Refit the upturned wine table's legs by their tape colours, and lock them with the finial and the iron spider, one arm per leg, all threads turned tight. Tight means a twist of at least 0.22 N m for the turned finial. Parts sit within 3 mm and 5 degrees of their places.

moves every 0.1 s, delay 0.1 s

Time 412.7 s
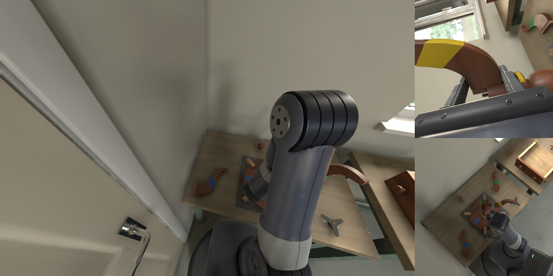C548 R595626323589501545502600493061e543541294

R500505500
R501505500
R501505500
R501505500
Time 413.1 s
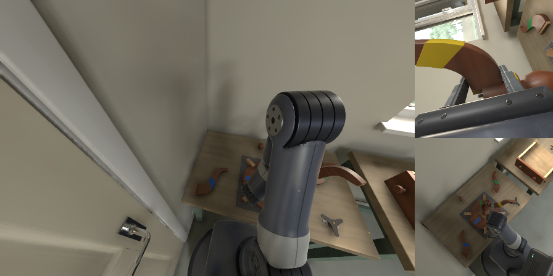C548 R595628323589501545502600493061e543543298

R501505500
R501505500
R501505500
R500506500
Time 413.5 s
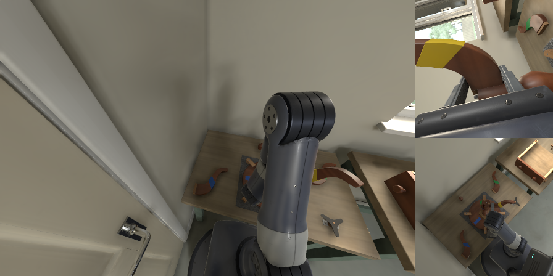C548 R595630323589501545502600493061e542545300

R501506500
R501505500
R501504500
hold
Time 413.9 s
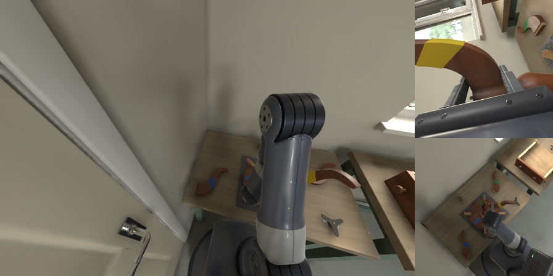C548 R595633323589501545502600493061e542548305

R500500500
hold
hold
R500500500500500500517
hold
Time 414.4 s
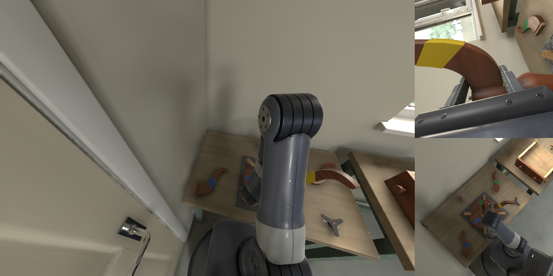C548 R595633323589501545502600494061e542548305

hold
hold
hold
hold
R495500498
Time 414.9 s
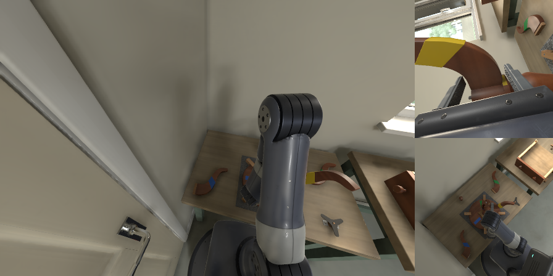C548 R595633323589501545502600494078e542548304

R485500495500499501500
R476500494499497503505
R472501496498495508500
R470503499497493512500
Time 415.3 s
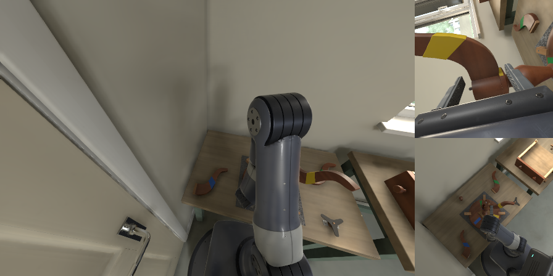C548 R585633321587507549497600492083e533545299

R471505502497491514500
R473508505496489515500
R474510506495489515500
R473512506495489514500
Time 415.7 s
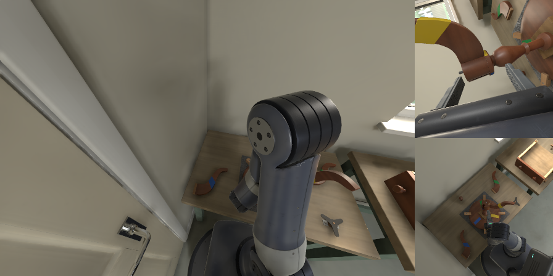C548 R573636323575528560477596484083e531536282

R471514507496489515500
R469516507495490515500
R468518508494491515500
R467519509494491516500
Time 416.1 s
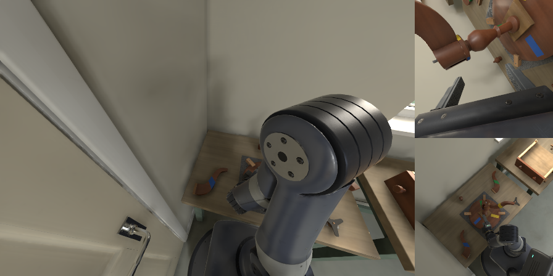C548 R559643326557547567460587472083e533532274

R466519510495491517500
R466517510495491516500
R466517511495491516500
R469515509495491515500
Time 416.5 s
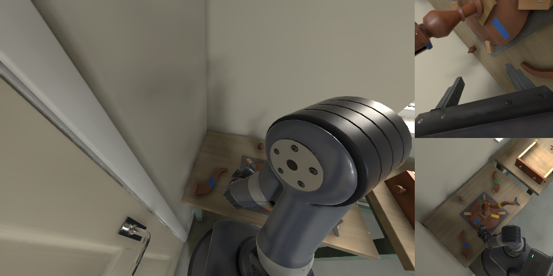C548 R544652331534564569445573460083e533532272

R473512507495492513500
R477509506496493511500
R484507503497495509500
R491504501497497506500
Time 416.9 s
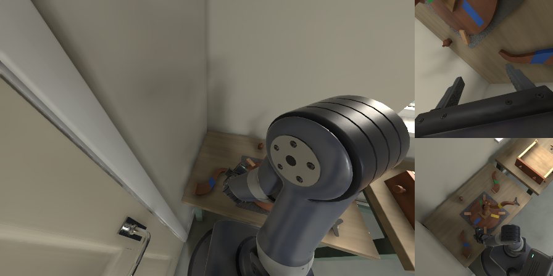C548 R534656334516572567438561450083e534532273

R496501500
hold
R501500500
hold
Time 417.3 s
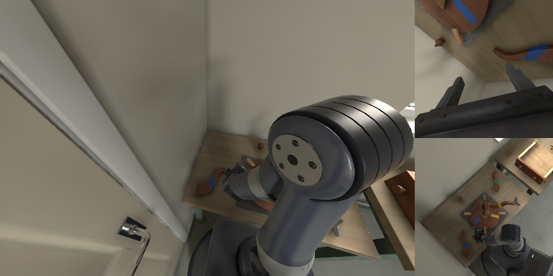C548 R533657334514574566438558448083e534532273

hold
B499497500
B494487500
B489474500
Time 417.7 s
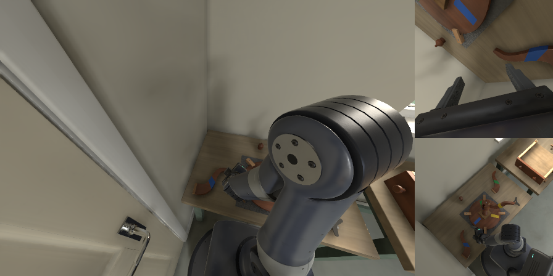C548 R534657333514574566438558448083e536532272

B483462500
B479453500
B477447500
B477446500
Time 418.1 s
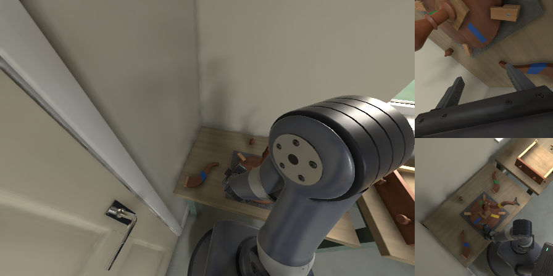C547 R534651328514574566438558448083e536527267

B477448500
B480454500
B484463499
B489474499
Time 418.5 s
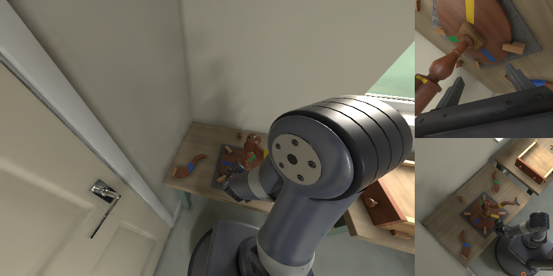C548 R534657334514574566438558448083e535532273

B494488500
hold
hold
hold
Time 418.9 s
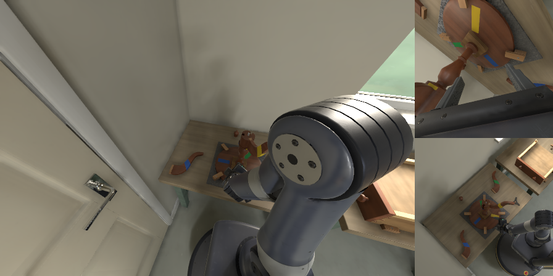C548 R530653334515574566437558449083e530529273

hold
R492503502498498501500
R482506506497495503500
R471510510495491504500
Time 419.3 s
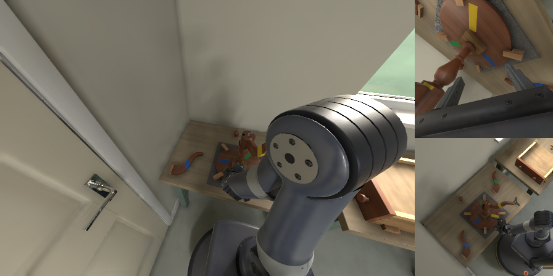C548 R526655335511576565438556445083e529529274

R462513512493489505500
R455516515492487506500
R452517516492486507500
R450517516491486507500
